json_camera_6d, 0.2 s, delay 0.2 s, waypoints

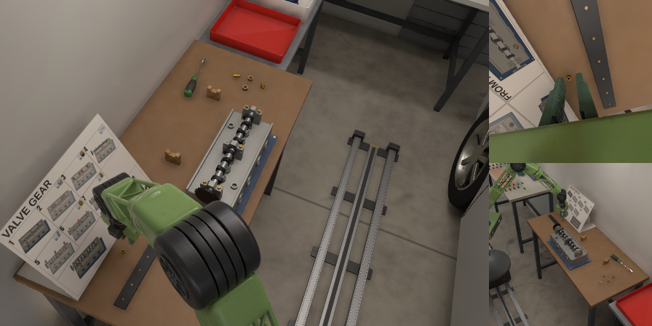R -329 217 1219, -10 58 81, 86 46 -22, 20. Base. Camera 1205, 11 -58 -81
{"arm": {"position": [-0.329, 0.217, 1.219], "rotation": [0.499, -0.676, 0.543, 0.860, 0.461, -0.217], "gripper": 0.020}, "base": [0.000, 0.000, 0.000]}

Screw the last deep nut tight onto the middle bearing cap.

{"arm": {"position": [-0.351, 0.239, 1.221], "rotation": [0.303, -0.757, 0.579, 0.947, 0.307, -0.095], "gripper": 0.020}, "base": [0.000, 0.000, 0.000]}
